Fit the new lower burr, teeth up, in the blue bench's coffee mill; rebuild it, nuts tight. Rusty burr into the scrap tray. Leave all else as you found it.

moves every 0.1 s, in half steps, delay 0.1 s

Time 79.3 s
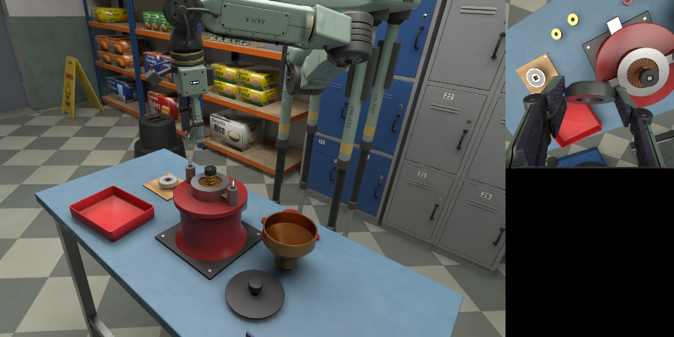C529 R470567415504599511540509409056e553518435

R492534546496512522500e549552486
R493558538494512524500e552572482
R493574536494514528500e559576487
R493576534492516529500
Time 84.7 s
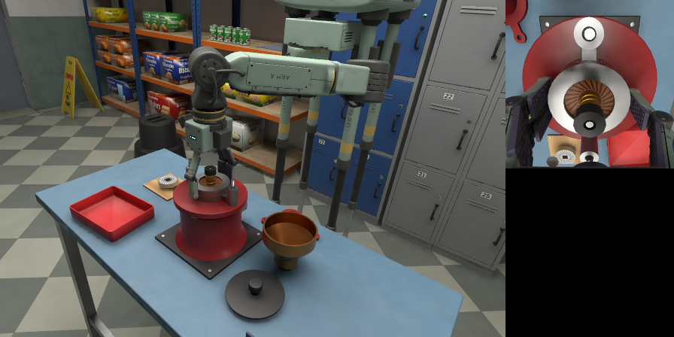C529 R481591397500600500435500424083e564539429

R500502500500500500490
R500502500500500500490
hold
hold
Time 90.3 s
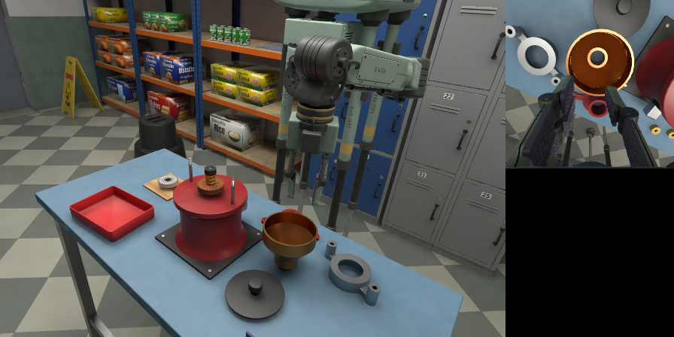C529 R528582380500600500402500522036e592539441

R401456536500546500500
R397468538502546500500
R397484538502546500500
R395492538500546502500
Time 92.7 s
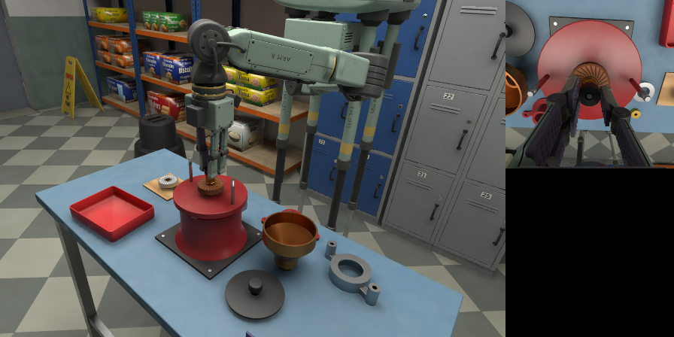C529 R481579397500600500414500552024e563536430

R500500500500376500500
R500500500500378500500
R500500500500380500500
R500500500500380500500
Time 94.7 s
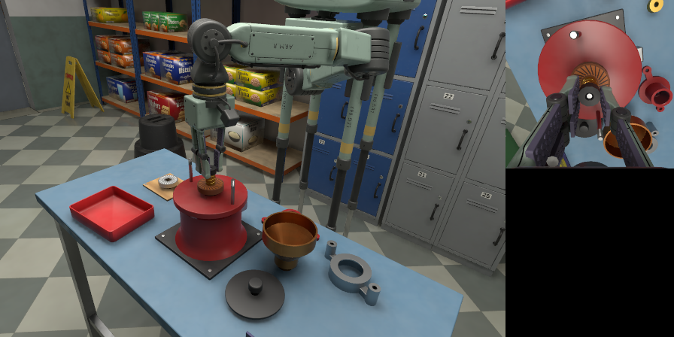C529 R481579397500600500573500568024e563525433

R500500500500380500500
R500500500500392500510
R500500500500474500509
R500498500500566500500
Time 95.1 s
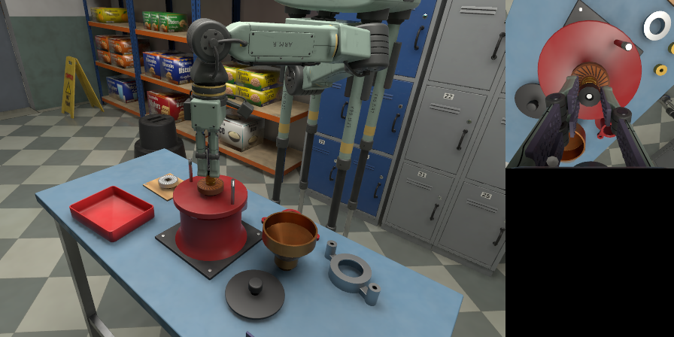C529 R481579397500600500505500600027e563523434

R500498500500614500500
R500500500500620500500
R500500500500622500500
R500502500500624500500
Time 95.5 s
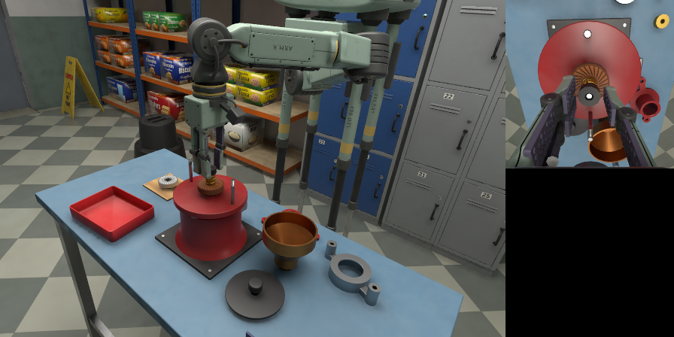C529 R481579397500600500575500567033e563527433

R500500500500622500500e497532490
R500500500500622500500
R500500500500622500500
R498500500500624500500
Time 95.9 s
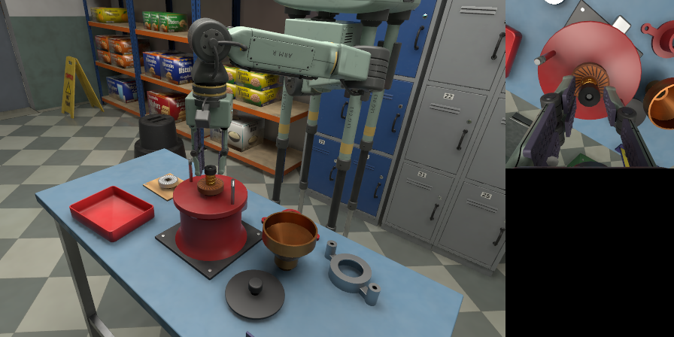C529 R481579397500600500600500495033e563533431

R500502500500624500500
R500502500500624500500e502502500
R500500500498622500500e500490502
R500498500498622500500
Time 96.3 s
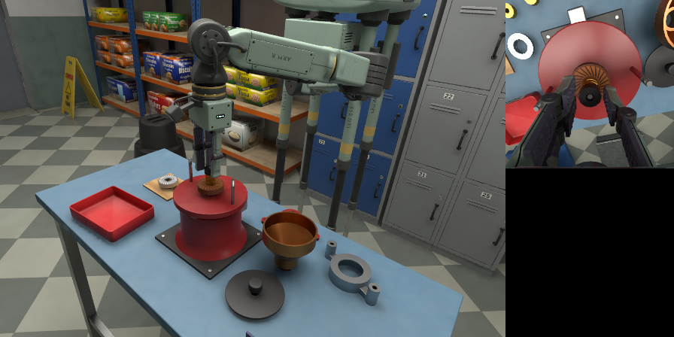C529 R481579397500600500549500413033e563536430

R500500500500624500500
R500502500500624500500e500500500
R500500500500622500500e500488502
R500498500500624500500
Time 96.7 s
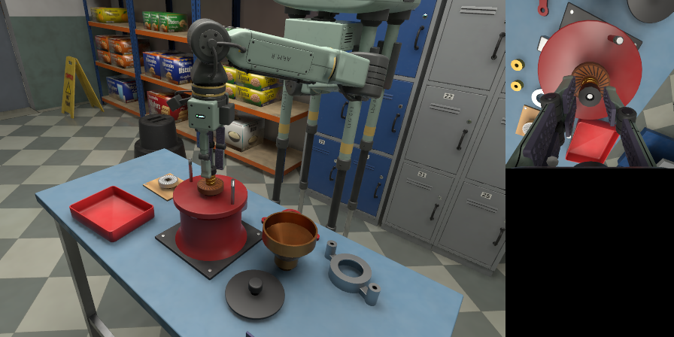C529 R481579397500600500474500404033e563536430

R500500500500624500500
R500502500500622500500e500500500
R500500500500624500500e502488504
R500498500500606500467
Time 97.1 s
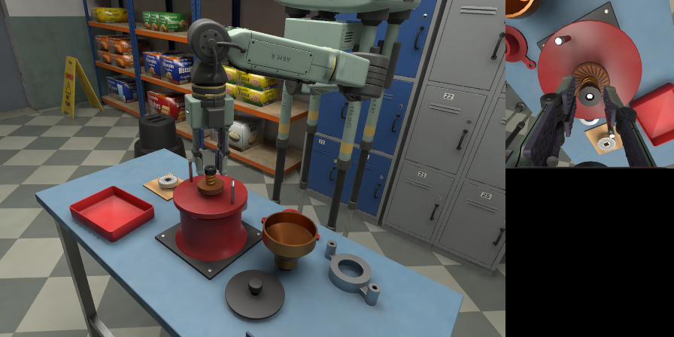C529 R481579397500600500404500471033e563536430

R500500500500524500500
R500500500500436500500
R500500500500386500500
R502500500500378500500
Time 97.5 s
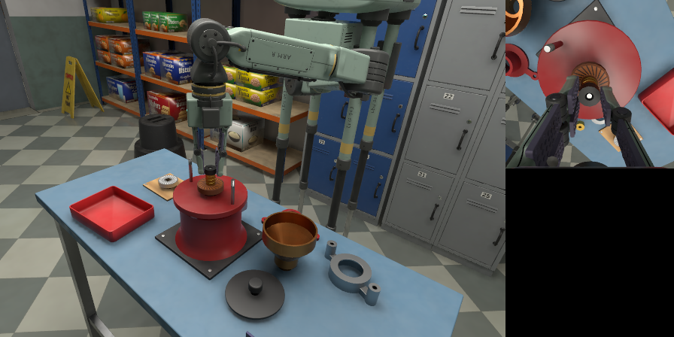C529 R481579397500600500404500471025e563534430

R502500500500374500500
R502500500500378500500
R502500500500376500500
R502500500500376500500
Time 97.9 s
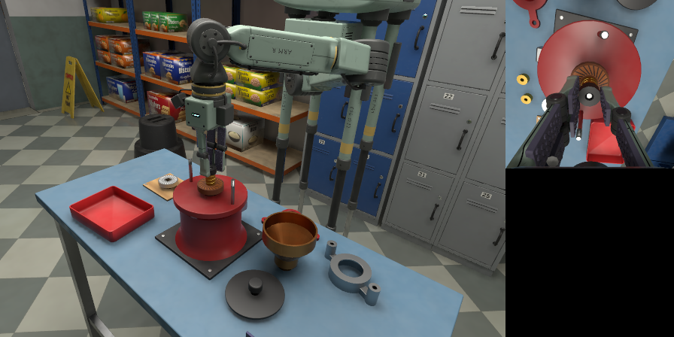C529 R481579397500600500463500407024e563530432

R502500502500376500500
R502500502500378500500e500486504
R502500502502378500500e500498500
R500500502502376500500
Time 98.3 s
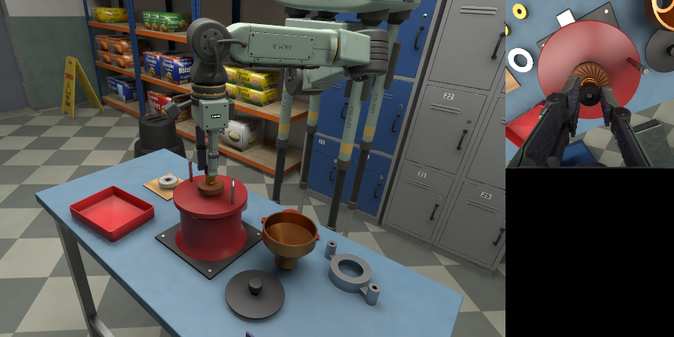C529 R481579397500600500550500414024e563525433

R500500502502378500500e500502500
R500500502502376500500e500506498
R500500502502378500500e502502500
R500500502500374500500e502506498
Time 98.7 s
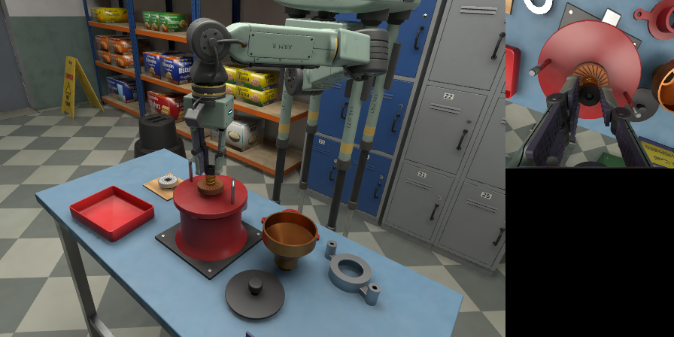C529 R481579397500600500599500484024e563525433

R500500502500374500500
R500500502500378502500e504502500
R500500502500376502500e502500500
R500500500500376502500
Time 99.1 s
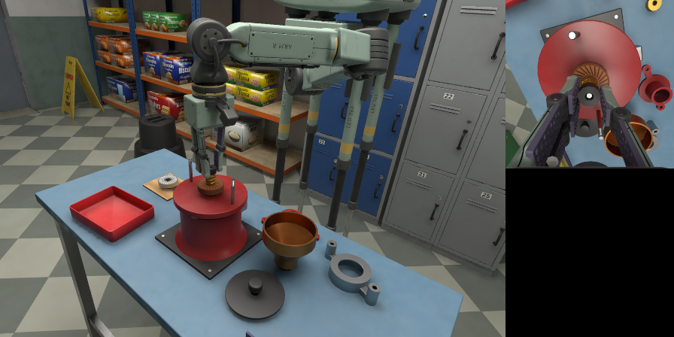C529 R481579397500600500574500567024e563525433

R500500500500376502500
R500500500500382500500
R500500500500426500500
R500500500500470500500
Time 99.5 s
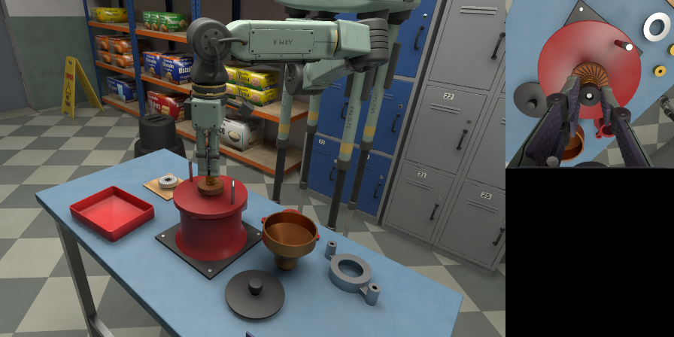C529 R481579397500600500500500600024e563521435

hold
hold
R500500500500550500510
R500500500500600500509
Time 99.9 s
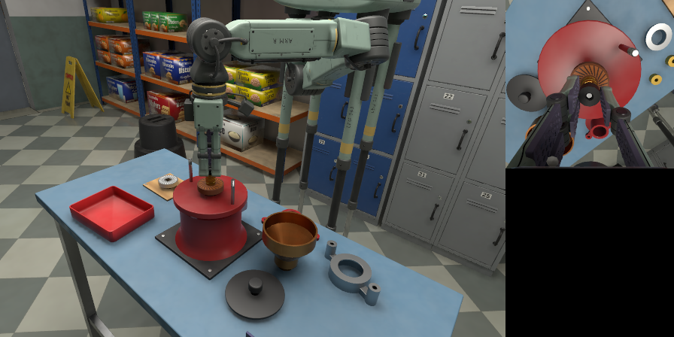C529 R481579397500600500494500600024e563520436

R500500500500620500500e503534486
R500500500500624500500
R500500500500622500500
R500500500500624500500
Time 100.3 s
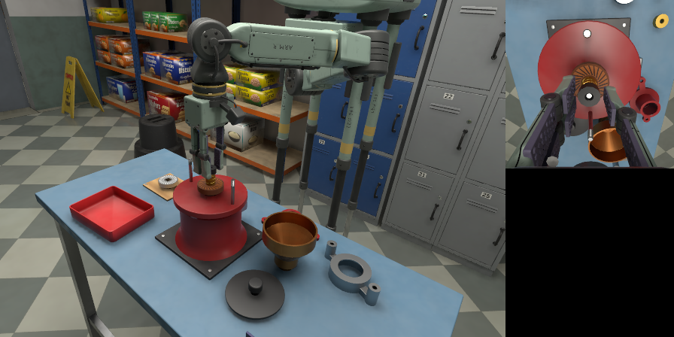C529 R481579397500600500574500567033e563526433

R498500500500624500500
R500500500500624500500
R500500500500624500500
R500500500500626500500
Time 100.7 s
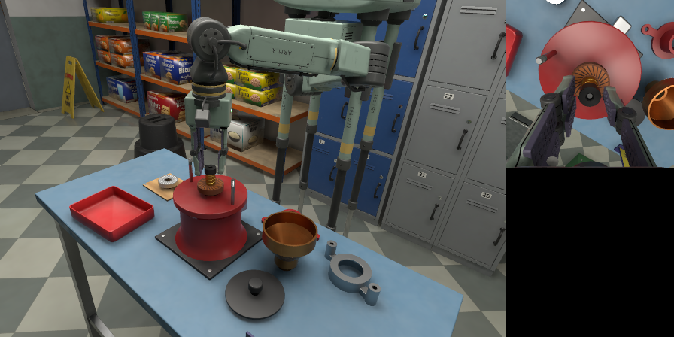C529 R481579397500600501599500484033e563531431

R498500500500624500500
R500500500500624500500
R500502500500626500500
R500500500500622500500e502496502
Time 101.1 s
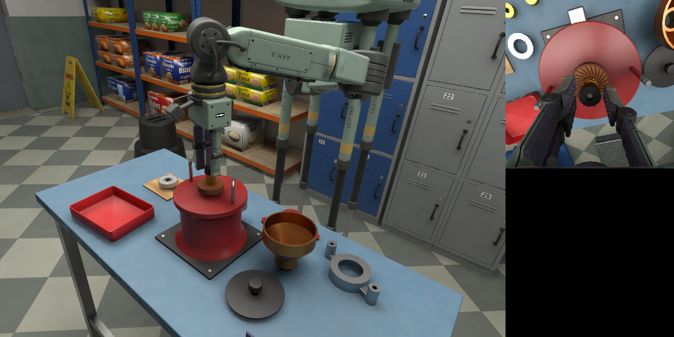C529 R481579397500600500549500413033e563535430

R500500500500624500500
R502500500500622500500
R500500500500626500500e500498500
R500500500500624500500e500490502
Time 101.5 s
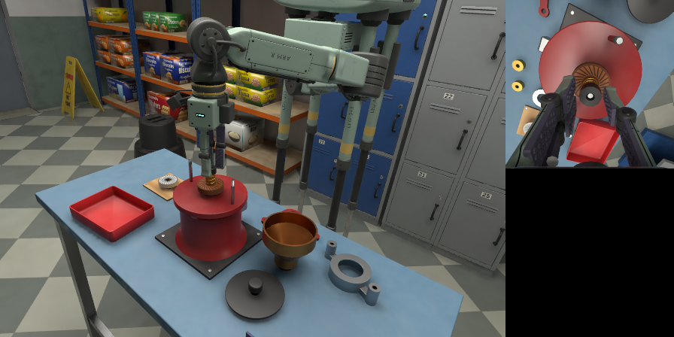C529 R481579397500600500462500407033e563536430

R500500500500622500500
R500502500500624500500
R500500500500624500500e504496502
R500500500500622500500e504486504
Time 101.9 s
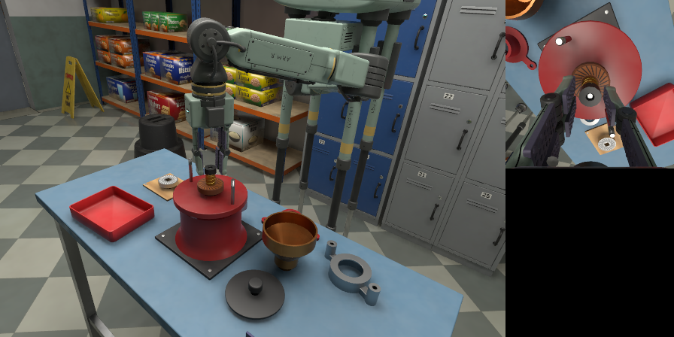C529 R481579397500600500404500471033e563537430

R500498500500624500500
R500500500500606500467
R500500500500524500500
R500500500500432500500
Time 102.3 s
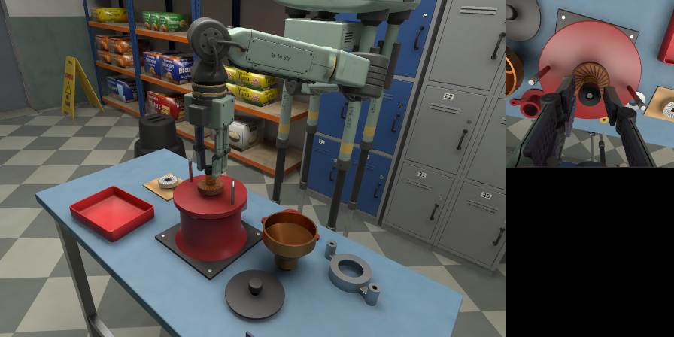C529 R481579397500600500412500547031e563536430

R500500500500386500500
R500500498500376500500
R500500498500378500500
R500500500500376500500
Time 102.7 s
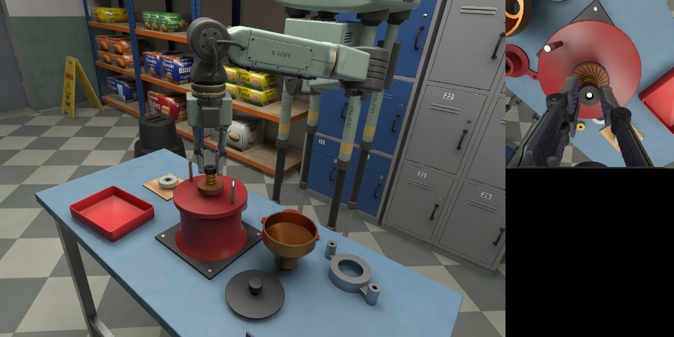C529 R481579397500600500404500471024e563533431

R502500500500374500500
R502500500500376500500
R502500500500376500500
R502500500500374500500
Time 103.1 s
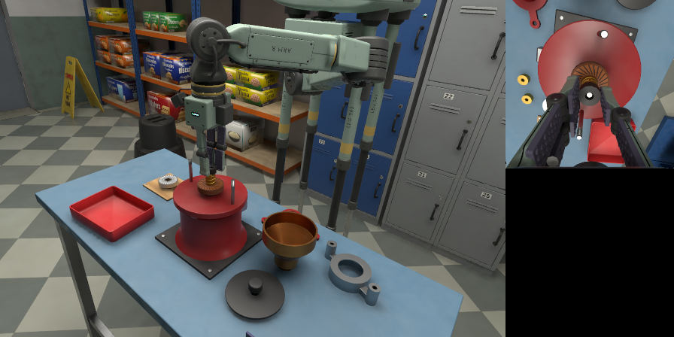C529 R480579397500600500463500407024e563529432

R502500500500374500500
R502500500500378500500e502494502
R502500502500374500500
R502500502500376500500e502506498
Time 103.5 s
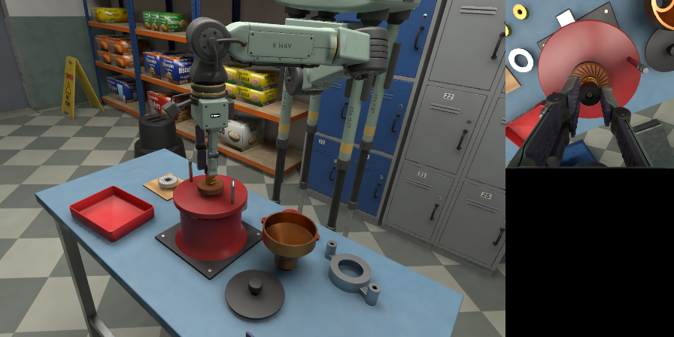C529 R480579397500600500549500413024e563525433

R502500502500376500500
R502500502502378500500e500500500
R500500502500376500500e502506498
R500500502500374500500
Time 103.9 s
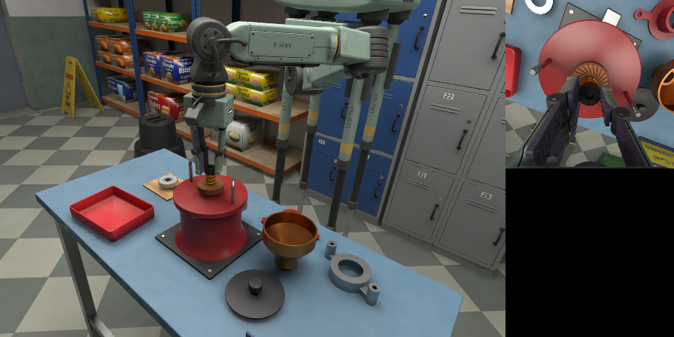C529 R481579397500600500599500484024e563524434

R500500502500376500500e502504500
R500500502500378500500e500506498
R500500502502376502500
R500500502500376502500e504500500
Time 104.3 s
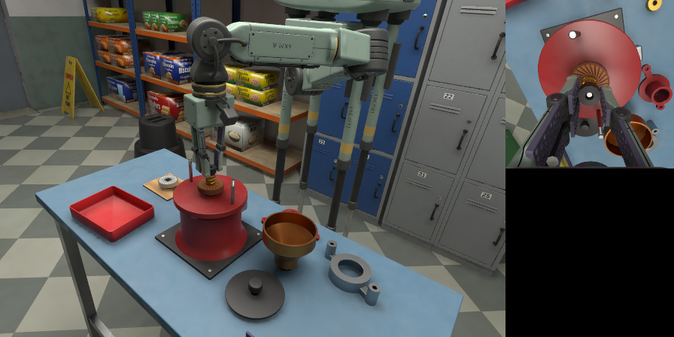C529 R481579397500600500574500567024e563525433

R498500502500374500500
R498500500500394500510e500492504
R498500500500476502509
R500500500500566500500
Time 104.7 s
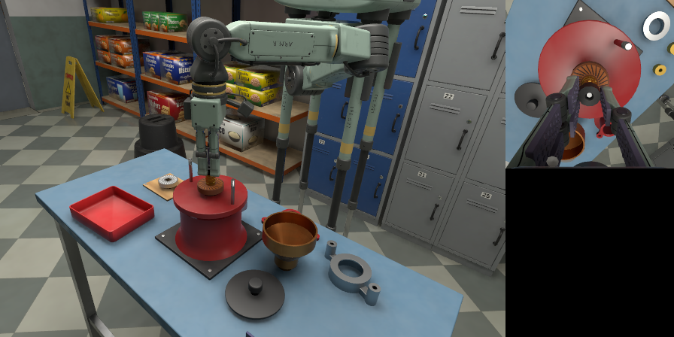C529 R481579397500600500505500600026e563523434

R502500500500612500500
R500500500500622500500
R500500500500622500500
R498500500500622500500
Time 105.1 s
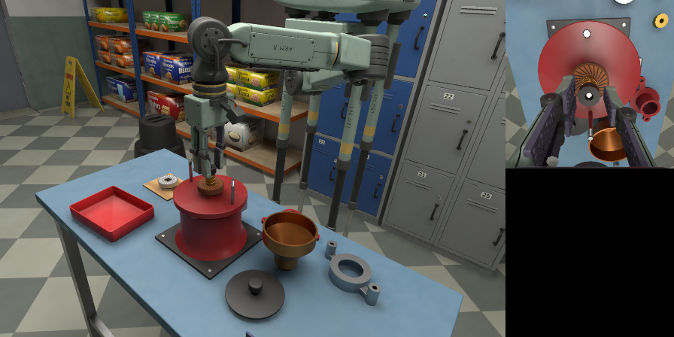C529 R481579397500600500575500566033e563528432

R500500500500624500500
R500500500500622500500
R500500500500624500500
R500500500500622500500
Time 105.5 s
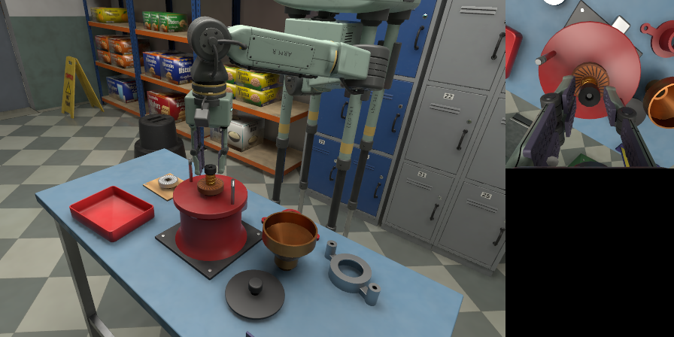C529 R481579397500600501600500494033e563533431

R500502500500622500500
R500502500500624500500e500502500
R500500500500624500500
R500498500500622500500
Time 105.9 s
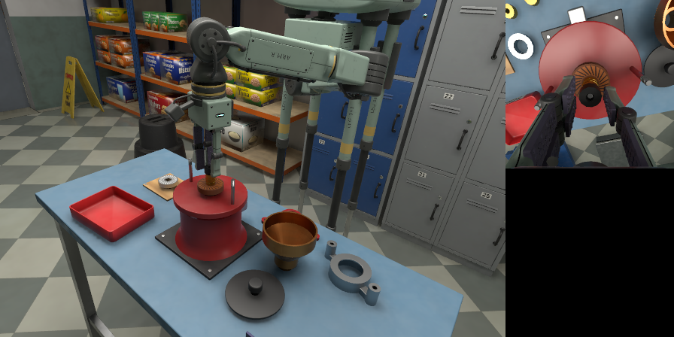C529 R481579397500600501549500413033e563535430

R500500500500622500500e500508498
R500502500500624500500e504488504
R500500500500624500500
R500498500500624500500
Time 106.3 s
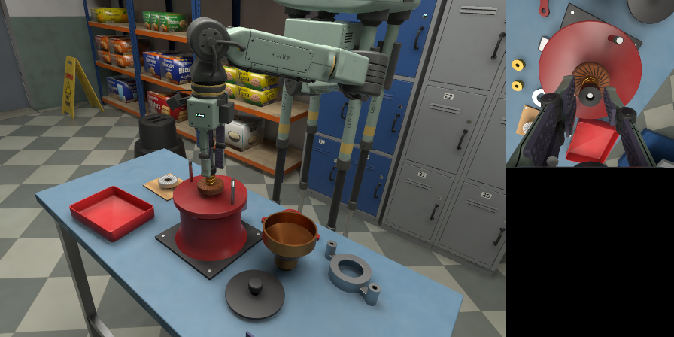C529 R481579397501600500463500407033e563535430

R500500500500624500500e502508498
R500502498500624500500e502490502
R500500500500622500500
R500500500500616500500
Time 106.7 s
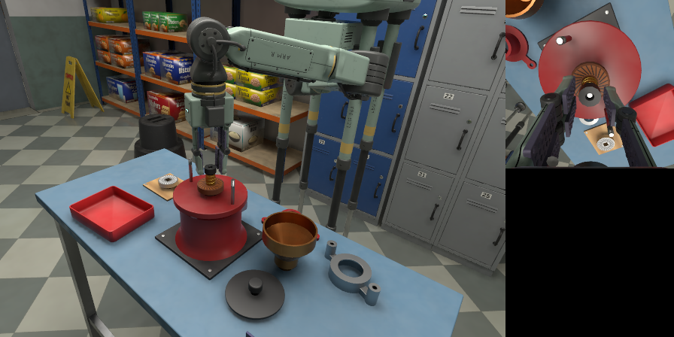C529 R481579397500600500408500460033e563535430

R500500500500574500500
R500500500500530500500
hold
hold
